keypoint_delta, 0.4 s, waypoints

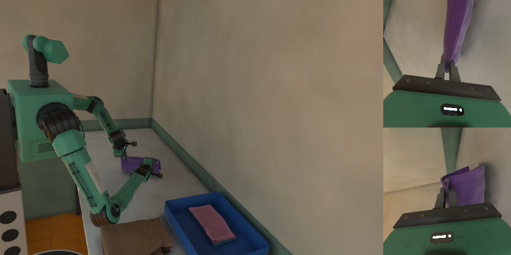R -156 765 1527, 19 8 98, -2 100 -7, 8. L -339 767 1566, 11 83 55, -16 56 -81, 11. Base. Camera 889, 3 32 95, 99 -11 0

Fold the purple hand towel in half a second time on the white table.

R499513497501505500501496500 L499511497501498503499503496 B500500500
